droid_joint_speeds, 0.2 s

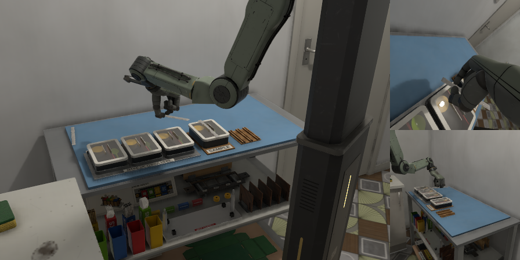R joints -7 15 83 -37 -103 90, 564 -64 940, -5 1 -100, -1 -100 0, 0, tips 22 42 129, 24 68 131, 8 53 77, -14 52 69. Torso joints 831. Base. Camera -414 986 1599, 55 -70 -45, -78 -62 1

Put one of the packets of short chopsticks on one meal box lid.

[0.00, 0.11, -0.20, 0.12, -0.34, 0.65, 1.00, 0.000, 0.000, 0.000, 0.000, 0.000, 0.000, 0.000, 0.000, 0.000, 0.000, 0.000, 0.000, 0.000, 0.000, 0.000, 0.00]
